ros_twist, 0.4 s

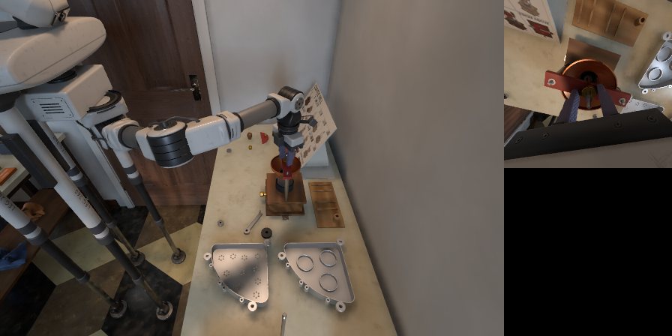R 802 -1 225, -1 0 -100, 50 -87 -1, 34. Base. Camera 720 -667 786, -4 74 -67, 100 1 -5

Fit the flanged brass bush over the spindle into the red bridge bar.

twist: {linear: {x: -0.001, y: 0.002, z: 0.118}, angular: {x: 0.00, y: 0.00, z: 0.01}}
gripper: {position: 0.034}
cmd_vel: {linear: {x: 0.000, y: 0.000}, angular: {z: 0.000}}
